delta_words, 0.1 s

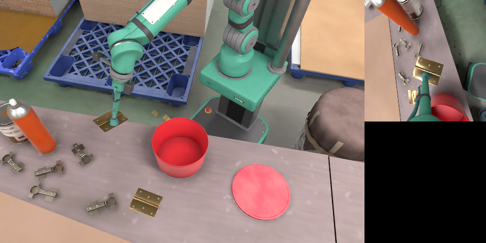R -236 819 549, -27 94 -22, 29 29 91, 0. Camera 1868, 1 82 57, 100 -1 0

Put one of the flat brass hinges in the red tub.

R right 54 up 1 near 10 tipnear 1 ccw 4
